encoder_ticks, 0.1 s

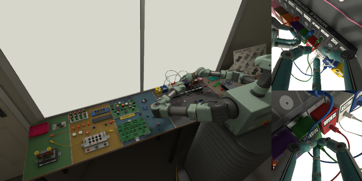R joints 65 22 -78 76 66 -52 38, 688 -27 73, 55 41 -72, 60 40 69, 7, tips 0 -8 146, 11 5 147, -13 6 148. L joints 56 41 -71 115 57 -69 61, 562 93 109, 58 -41 -70, -61 35 -71, 26, tips 0 21 146, 18 -10 146, -18 -11 146. Torso joints 428. Base. Camera -338 821 1099, 70 -25 -67, -35 -94 -2
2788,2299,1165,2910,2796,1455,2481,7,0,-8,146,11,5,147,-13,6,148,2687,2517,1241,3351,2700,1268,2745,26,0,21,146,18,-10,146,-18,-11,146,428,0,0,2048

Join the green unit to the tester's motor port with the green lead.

2780,2295,1164,2901,2790,1464,2473,0,0,-8,147,7,4,146,-8,5,146,2687,2517,1241,3351,2700,1268,2744,26,0,21,146,18,-11,147,-19,-11,147,428,0,0,2048
